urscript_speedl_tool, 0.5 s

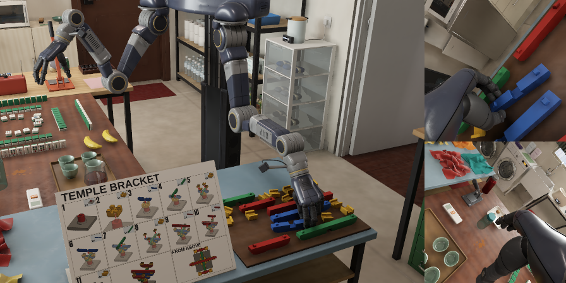R -588 519 1664, 0 100 0, -68 0 -73, 96, tips 15 -12 123, 21 106 124, 4 106 125, -13 107 122, -28 104 102. L 297 803 1164, 16 99 3, -26 1 97, 24, tips 15 -27 125, 23 -66 126, 6 -66 125, -9 -40 66, -22 -39 60. Base. Camera 837, 1 42 91, 100 -1 0

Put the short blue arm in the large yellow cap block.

speedl(in_tool([0.001, 0.000, 0.000, 0.00, 0.00, 0.00]), a=5) # right
rq_move(0) # right
set_thumb([0.000, 0.000, 0.000]) # right
set_index([0.000, 0.000, 0.000]) # right
set_middle([0.000, 0.000, 0.000]) # right
set_ring([0.000, 0.000, 0.000]) # right
set_little([0.000, 0.000, 0.000]) # right
speedl(in_tool([0.000, 0.000, 0.000, 0.00, 0.00, 0.00]), a=5) # left
rq_move(254) # left
set_thumb([0.000, -0.013, -0.003]) # left
set_index([0.000, 0.015, -0.002]) # left
set_middle([0.000, 0.013, 0.000]) # left
set_ring([0.000, 0.000, 0.000]) # left
set_little([0.000, 0.000, 0.000]) # left
set_base([0.000, 0.000, 0.000])
